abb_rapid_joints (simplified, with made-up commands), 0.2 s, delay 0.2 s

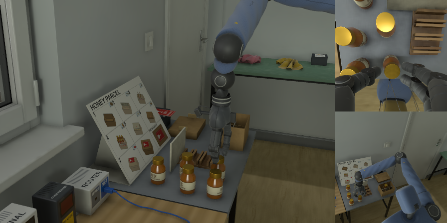R joints 101 1 -114 99 -67 7 -87, 661 160 104, 0 -4 -100, 5 -100 4, 42, tips 0 -33 176, 15 32 178, -15 32 178. Torso joints 726. Base. Camera 349 1289 661, 38 -86 -33, -91 -41 2
MoveAbsJ [100.6,1.4,-114.4,98.5,-67.3,6.8,-86.5], v10, fine, tool0;
g_MoveTo 42.5;
Set_thumb [0.0,-33.0,176.4];
Set_index [15.2,32.3,177.8];
Set_middle [-15.2,31.7,178.1];
Set_torso [725.5];
Set_base [0.0,0.0,0.0];

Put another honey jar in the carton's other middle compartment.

MoveAbsJ [100.0,1.3,-114.8,98.4,-66.9,6.1,-86.5], v20, fine, tool0;
g_MoveTo 42.0;
Set_thumb [0.0,-32.8,176.3];
Set_index [15.2,30.8,177.3];
Set_middle [-15.2,30.9,178.1];
Set_base [0.0,-0.1,0.0];
